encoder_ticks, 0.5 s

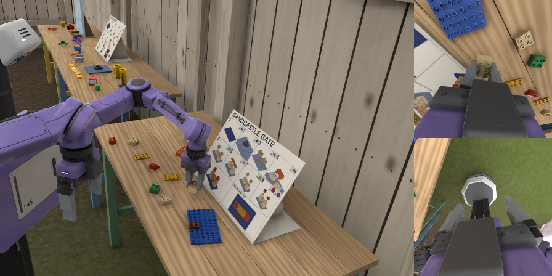R joints 152 40 68 117 -5 -110 103, 341 -109 1011, 0 0 -100, 0 -100 0, 94. L joints 121 68 58 108 -49 -101 -27, 478 336 802, 0 0 -100, -100 7 0, 30. Torso joints 574. Base. Camera 779 -699 1551, -22 86 -46, 96 28 6
3772,2501,2821,3374,1987,798,3218,94,3425,2824,2703,3274,1486,901,1737,30,574,0,0,2048

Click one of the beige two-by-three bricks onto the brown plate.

3773,2501,2821,3372,1989,796,3217,94,3364,2530,2727,3110,1540,1003,2010,20,573,0,0,2048
